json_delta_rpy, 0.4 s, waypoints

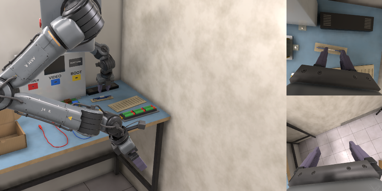R 218 -316 203, 53 11 -84, 16 -99 -3, 94. L 208 533 70, -6 36 -93, 97 25 4, 40. Base. Camera -37 -1276 969, 24 86 -45, 97 -24 6

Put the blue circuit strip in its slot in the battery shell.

{"right": {"position": {"x": 0.2, "y": -0.3, "z": 0.1}}, "left": {"position": {"x": -8.3, "y": 8.6, "z": -9.9}, "rotation": {"roll": 1.1, "pitch": 2.1, "yaw": 0.3}}}
